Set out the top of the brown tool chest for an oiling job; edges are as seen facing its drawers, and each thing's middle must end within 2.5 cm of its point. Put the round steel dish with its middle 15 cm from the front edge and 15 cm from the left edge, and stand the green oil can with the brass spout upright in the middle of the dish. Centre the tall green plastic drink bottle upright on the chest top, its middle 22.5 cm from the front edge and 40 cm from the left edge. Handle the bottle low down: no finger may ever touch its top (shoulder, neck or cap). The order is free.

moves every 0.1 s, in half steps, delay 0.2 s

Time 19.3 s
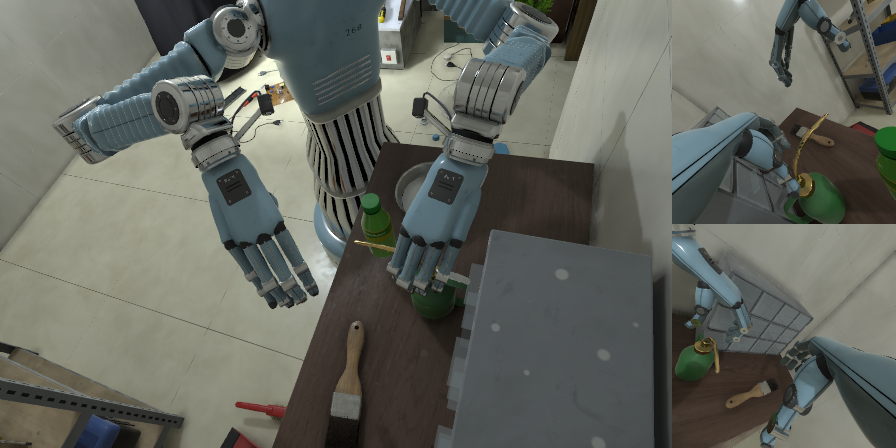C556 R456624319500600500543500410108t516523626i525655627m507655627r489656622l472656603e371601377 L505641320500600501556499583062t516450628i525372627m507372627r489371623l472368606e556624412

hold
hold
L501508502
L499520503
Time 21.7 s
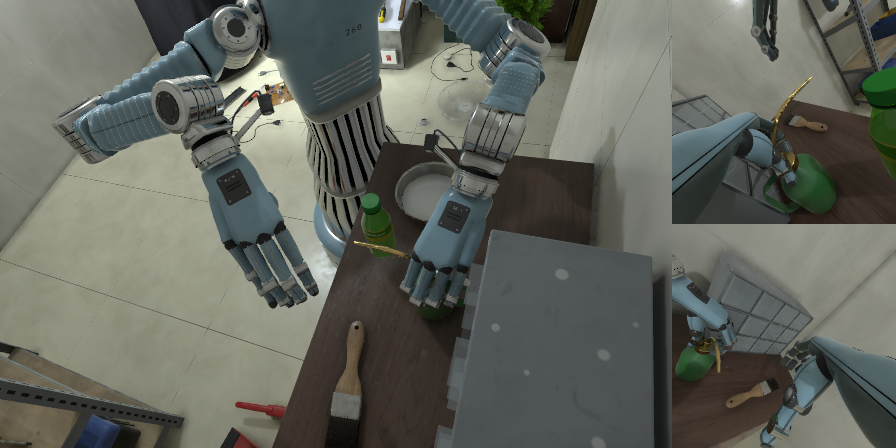C556 R456624319500600500543500410108t516523626i525655627m507655627r489656622l472656603e371601377 L506657320500600500557500582033t516435628i525386627m507385627r489390623l472387606e555633415

Lt502487498i498512498m500509499
Lt502481497i498516497m500511498
L501496502t502480496i498517497
L501490502
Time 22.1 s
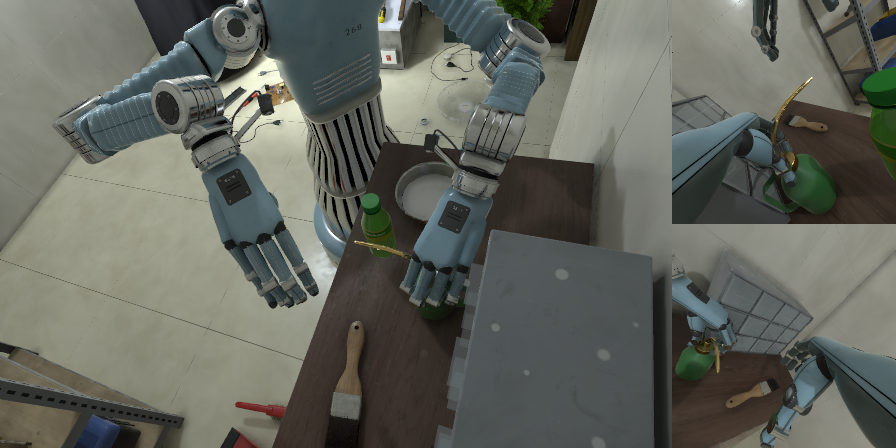C556 R456624319500600500543500410108t516523626i525655627m507655627r489656622l472656603e371601377 L506657319500600500557500582033t515436627i525387628m507386628r489396623l472392606e555633415

L501478504t502482497i498515497m499510498
L502464512t502485498i498514498
L503456528t502487498i498513498
L506452542t502488498i499512498m500509498
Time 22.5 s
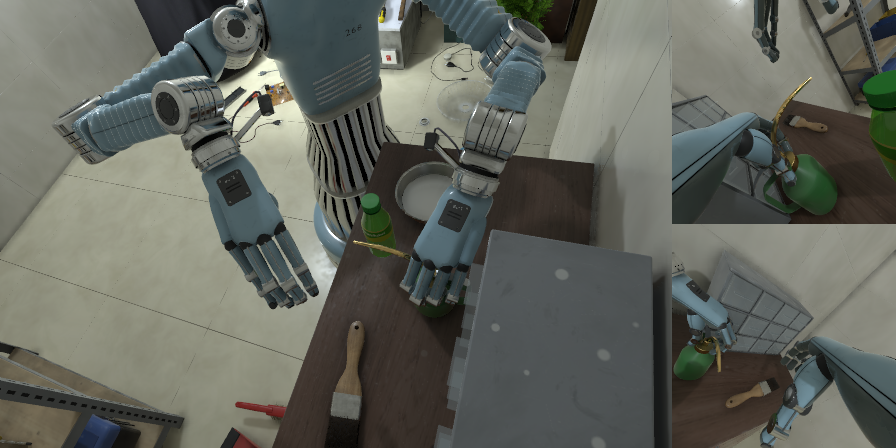C556 R456624318500600500543500410108t516523626i525655627m507655627r489656622l472656603e371601377 L506656320500600500557500582033t516435627i525386628m507385628r489396623l472392606e556632415

L510452560t501488498
L510456575500500500500t501489498
L510462581
L511464583t501490498i498511498m500508498
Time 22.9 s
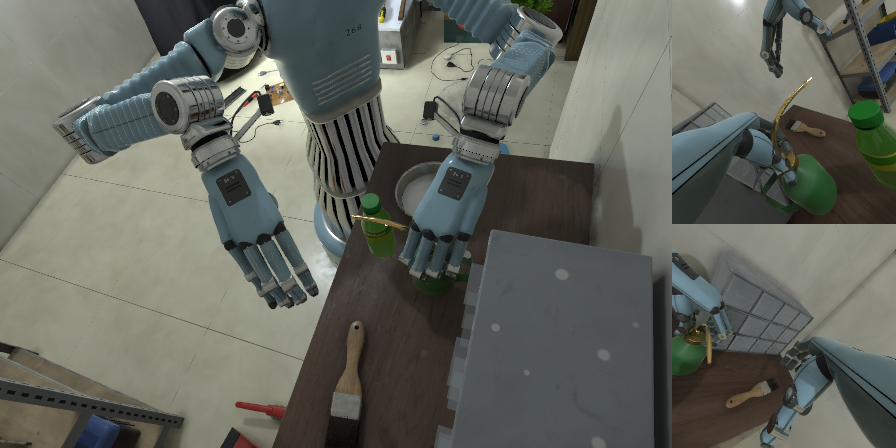C556 R456624318500600500543500410108t516523626i525655627m507655627r489656622l472656603e371601377 L508646329500600500556500583033t516436627i526386628m506386628r489396623l472392606e562630419

L512474585t501487498i498512498
L512486587t502481497i498515497m500510498
L512500587t502480496i498516496m500511497
L512512587i498517496
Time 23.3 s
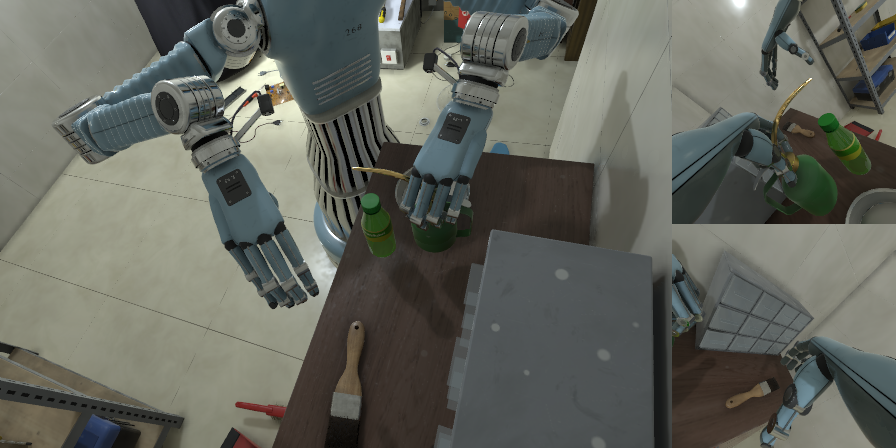C556 R456624318500600500543500410108t516523626i525655627m507655627r489656622l472656603e371601377 L510639347500600499556501583033t516436627i525387628m506386628r489396623l472392606e571630430

L511518583
L511516577
L507510559
L505506539
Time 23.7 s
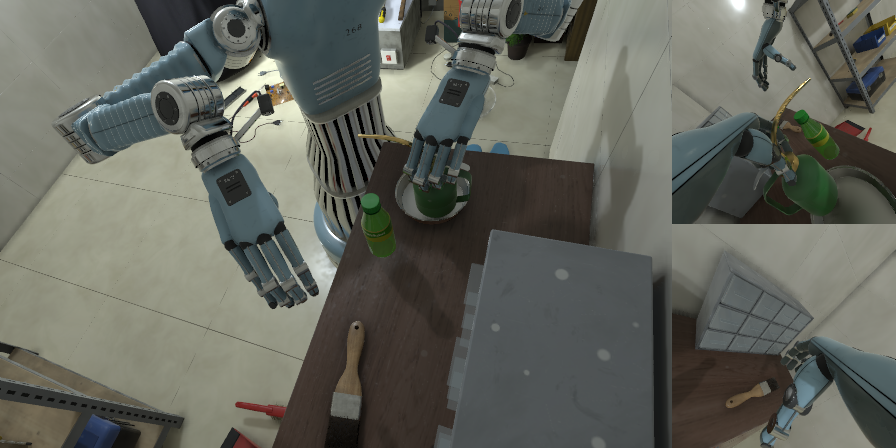C556 R456624319500600500543500410108t516523626i525655627m507655627r489656622l472656603e371601377 L513642365500600499556501583032t516435627i525387628m506386628r489396623l472392606e578633444

L504502518502500499500
hold
hold
Lt501482497
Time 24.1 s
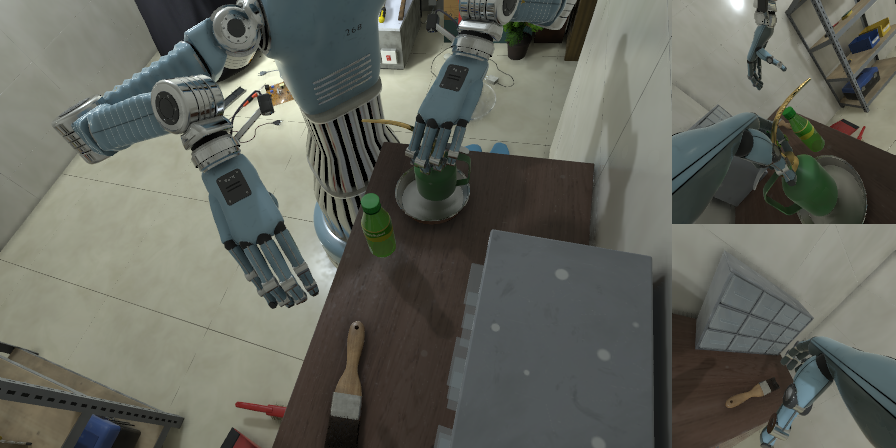C556 R456624319500600500543500410108t516523626i525655627m507655627r489656622l472656603e371601377 L514644374500600500556500583032t516435627i525387628m506386628r489396623l472392606e581634452

L498498501
L498504501
L498512501
L500524500
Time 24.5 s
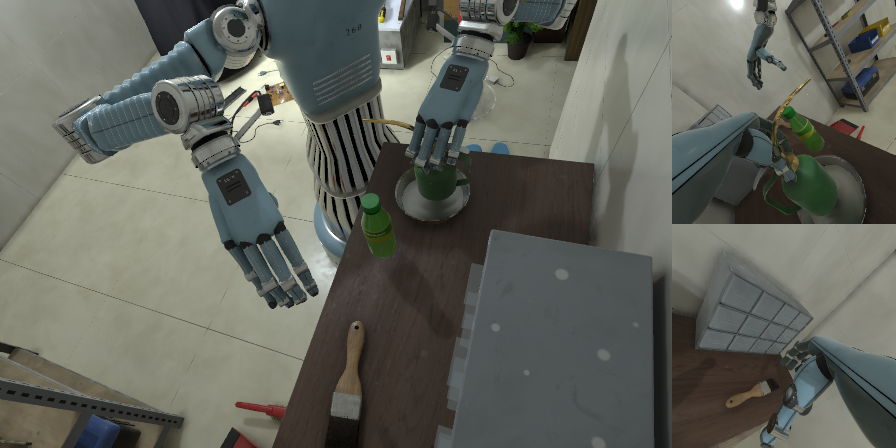C556 R456624319500600500543500410108t516523626i525655627m507655627r489656622l472656603e371601377 L514644374500600500556500583032t516435627i525387628m506386628r489396623l472392606e581634452

L499532498t502484497i498515497m500510497
L500532500t502487498i498513497m500509497
L498528501t502488498i499512497
L498518501t501489499i499511498m500508498
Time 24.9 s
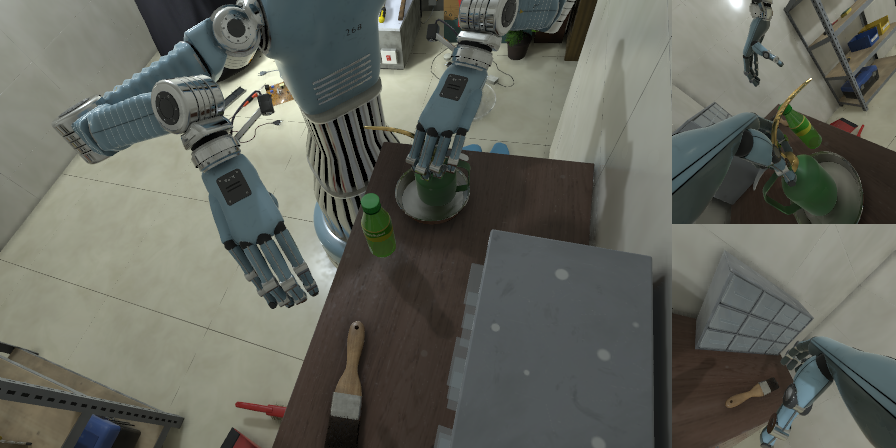C556 R456624319500600500543500410108t516523626i525655627m507655627r489656622l472656603e371601377 L514649374500600500556500583032t516435627i525387628m506386628r489396623l472392606e580637454

L500510500t501492499i499508499m500506499
Lt500497500i499503500m500502500
Lt500500499i500499500m500499500r500499500l500499500
Lt500502500i500497500m500496500r500496500l500496500
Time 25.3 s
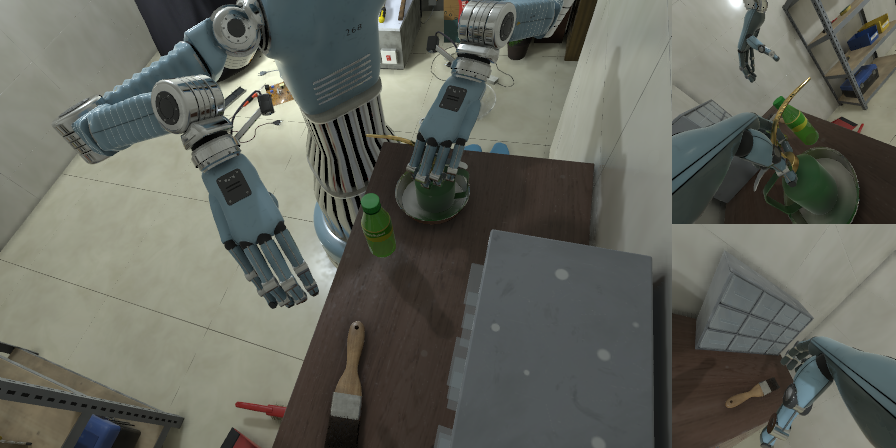C556 R456624319500600500543500410108t516523626i525655627m507655627r489656622l472656603e371601377 L514654374500600500556500583033t516436627i525387628m506386628r489396623l472392606e579640456

Lt500504500i500495500m500494500r500494500l500494500
L500502500t500514500i499485499m500485499r500478500l501483500
Lt500514500i499487499m500489499r500481500l500484499
Lt500508500i500493499m500495499
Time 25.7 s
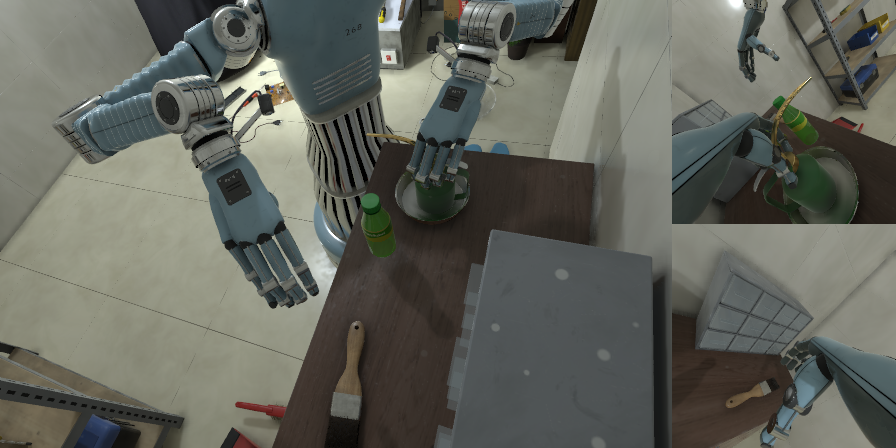C556 R456624319500600500543500410108t516523626i525655627m507655627r489656622l472656603e371601377 L514654374500600500556500583040t516439627i525384628m506383628r489392623l472389606e579640456

Lt500502500i500501500l500494500
Lt500499500i500502500
hold
hold
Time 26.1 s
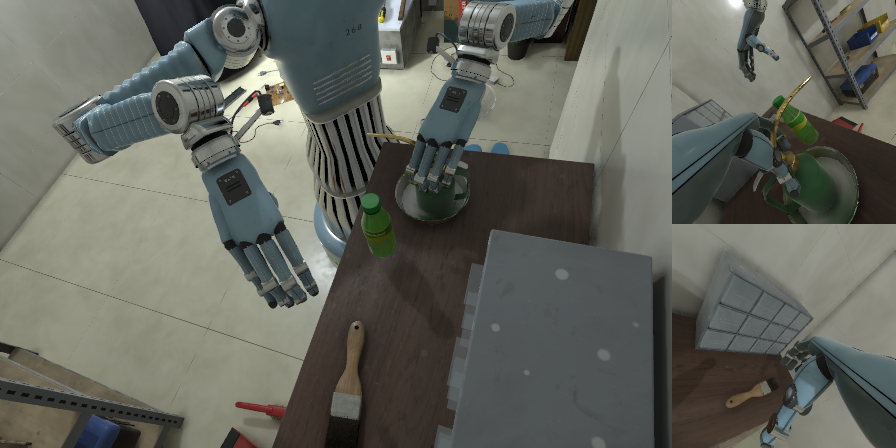C556 R456624319500600500543500410108t516523626i525655627m507655627r489656622l472656603e371601377 L514654374500600500556500583059t516449628i525373627m506373627r489374623l472371606e579640456

R501506504503500495500t500508501i500488500m500488500r500488500l501494503 L501490502
R503514509505500490500t500510502l501491503 L501480502
R503526514509500482500t500511500i500488500m500488500r500488500l500493502 L498464501
R502536518511500475500t500507500l499495500 L500450500
R503542522513500470500t500504499i500496500m500496500r500496500l499496500 L500440500
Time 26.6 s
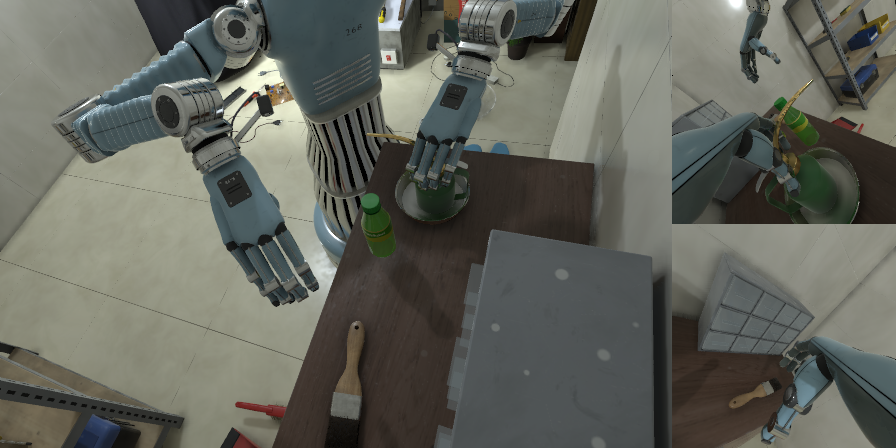C556 R457626320504600502543500410101t516529627i525646627m506646627r489646623l473650606e370601379 L514652374500600500556500583059t517449628i525374627m506373627r489374623l473371607e580639455

R506544525515500470500l500496500 L500432500
R506546525515500470500 L500420500
R506546523515500470500t500503499 L501414502
R506546523515500470500t500503500 L501412502
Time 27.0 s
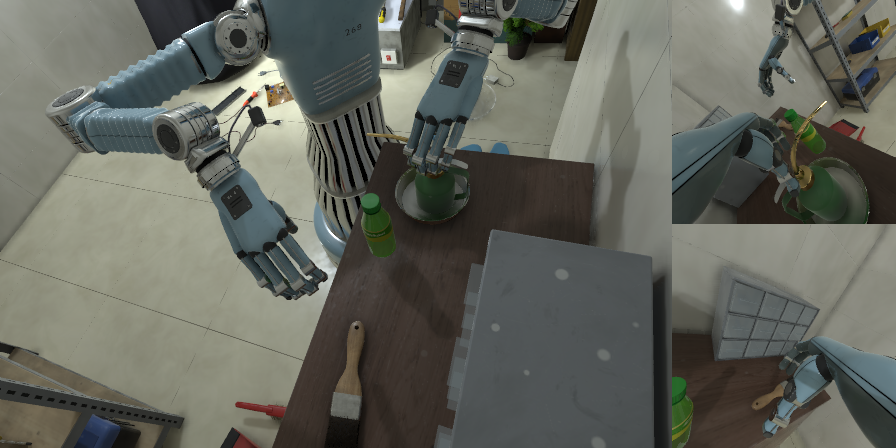C556 R459634325524596512544500410090t516534628i525640627m506640627r489640622l472643607e363601386 L514639374500600500556500583059t517449628i525374627m506373627r489374623l473371607e581631450

R506546525514500468500t500501500i500499500 L500418500
R506548525514502468500t500503500i500497500m500498500 L500438500
R506548523515502470500t500501500i500499500m500499500 L498460501
R508548525515500470500t500501500i500501500m500501500 L500480500
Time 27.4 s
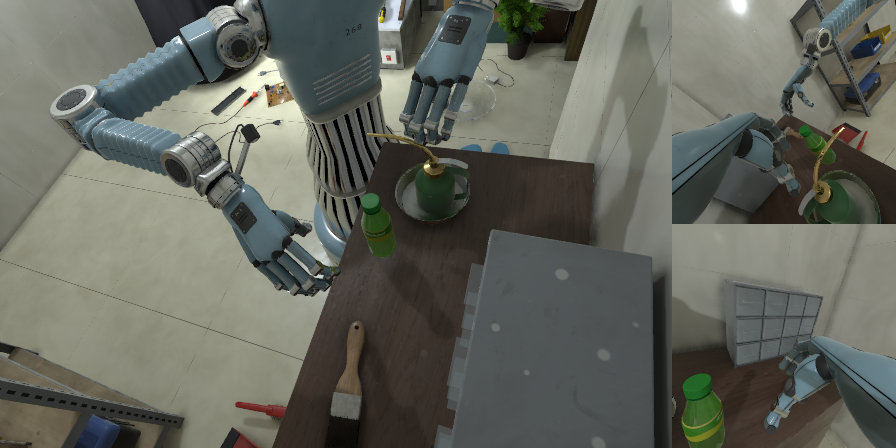C556 R461644330546586522544500410086t516537627i525639627m506639627r489640622l472642607e358607393 L514621374500600500556500583059t517449628i525374627m506373627r489374623l473371607e582619443

R506550525515500470500m500501500
R506548525515500470500
R508548525515500470500
R508548525516500472500e503556527
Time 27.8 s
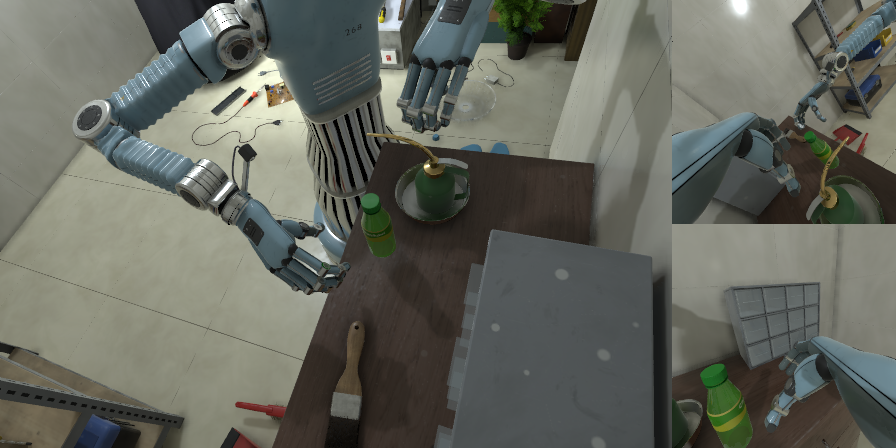C556 R464654336565570531543499410084t516538627i525639627m506639627r489640622l472642607e355621399 L514615374500600500556500583059t517449628i525374627m506373627r489374623l473371607e581616441

R505544521514500474500
R505532515510500480500
R504522511506500487500
R502510506
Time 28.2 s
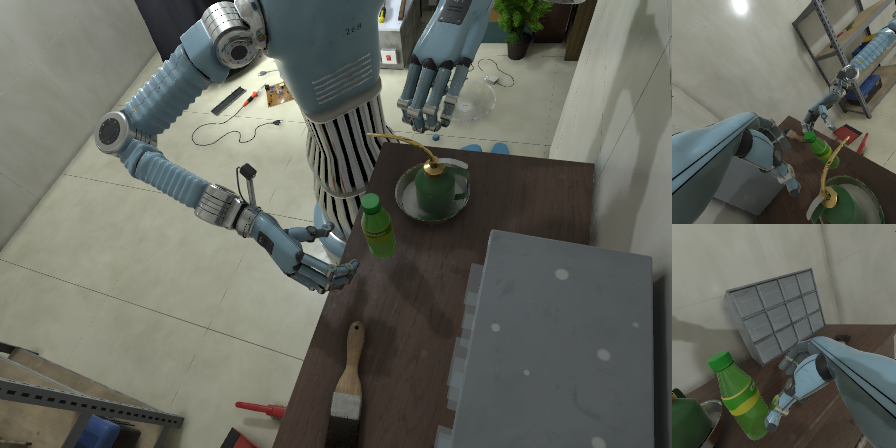C556 R466663341578550537543500410085t516538627i525639627m506639627r489640622l472642607e356634405 L514615374500600500556500583059t517449628i525374627m506373627r489374623l473371607e581616441

hold
R500498500500500500500
hold
R501500502
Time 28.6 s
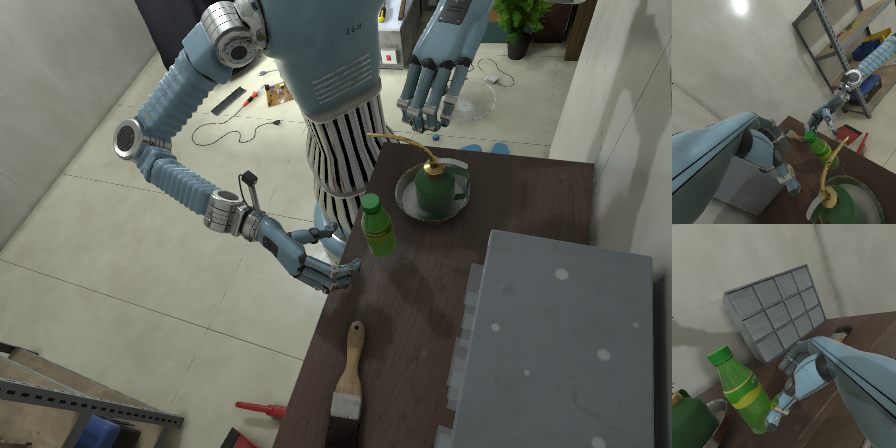C556 R467666343581544539543500410085t516538627i525639627m506639627r489640622l472642607e358641409 L514615374500600500556500583059t517449628i525374627m506373627r489374623l473371607e581616441

R508502506
R516502509
R530504513e504492480
R541508520t500505500i500495500m500495500r500495500l500496500e515516487
R544506523
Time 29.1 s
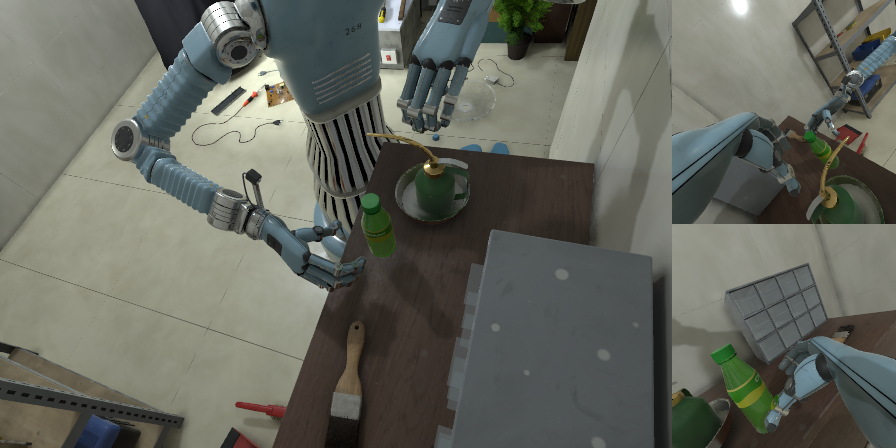C556 R469667344581544539543500410085t516538627i525639627m506639627r489640622l472642606e358640408 L514615374500600500556500583059t517449628i525374627m506373627r489374623l473371607e581616441

R541506522t500505500i500495500m500495500r500495500l500496500
R535506518t500502500m500499500r500497500l500497500
R530506513t500506501i500495501m500497500
R520502510t500502500i500498500m500499500
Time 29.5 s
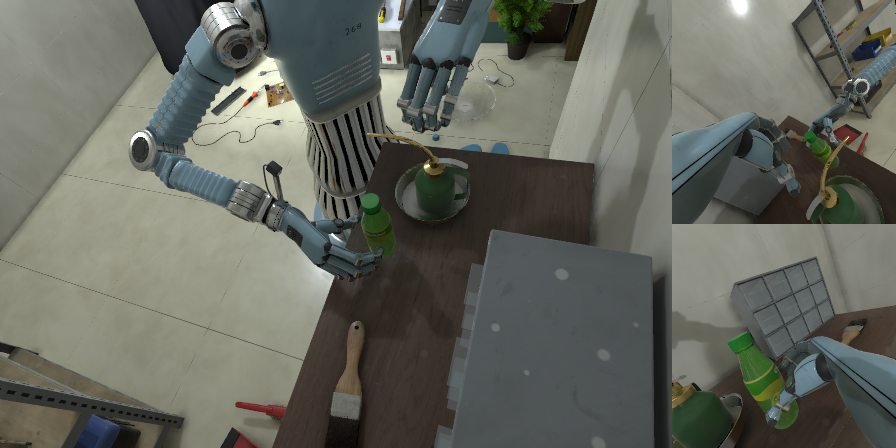C556 R479668349581544539543500410073t517545628i525634627m506634627r489635622l472638607e362648407 L514615374500600500556500583059t517449628i525374627m506373627r489374623l473371607e581616441

R513500508t499500500m500498500
hold
Rt500498500i500501500
R500500500
